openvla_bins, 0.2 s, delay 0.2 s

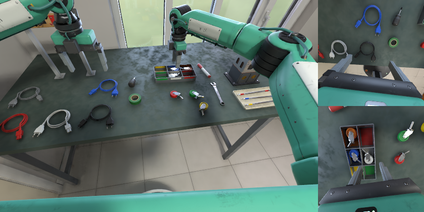R 88 -228 707, 1 64 77, 21 75 -62, 50. L -255 -139 491, 0 64 77, 100 -3 3, 110. Camera 515, 0 -64 -77

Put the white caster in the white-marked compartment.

129 127 118 128 128 128 115 128 128 128 128 128 128 255
